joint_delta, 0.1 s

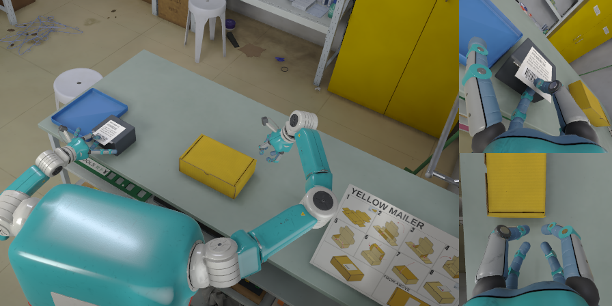R joints 75 62 -53 71 -74 86 -95, 579 -310 961, 10 41 -91, 51 -80 -31, 30, tips 0 -22 123, 22 0 123, 0 22 123, -22 0 123. L joints 4 42 -6 124 -152 38 16, 517 305 878, 92 -31 -26, 24 -9 97, 0, tips 0 5 124, 88 0 115, 0 -5 124, -91 0 113. Torso joints 365. Base. Camera -482 -345 2072, 67 11 -73, 25 -96 9

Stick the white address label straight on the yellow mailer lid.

R500500500499500500500499t500501500i500500500m500500500r500500500 L519514500505517542510500t500496498i499500501m500506497r500500500 B500500500
